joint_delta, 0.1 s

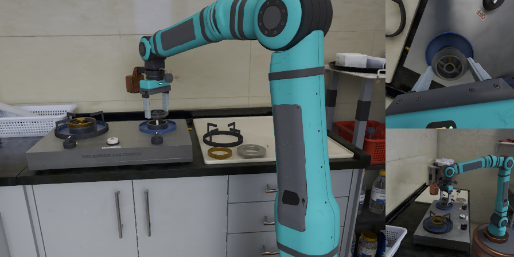R joints -31 4 98 0 77 -16, 607 329 131, 0 0 -100, -73 68 0, 81. Camera -461 302 402, 95 -9 -30, -10 -99 -2

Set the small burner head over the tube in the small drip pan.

R500501505500495505489
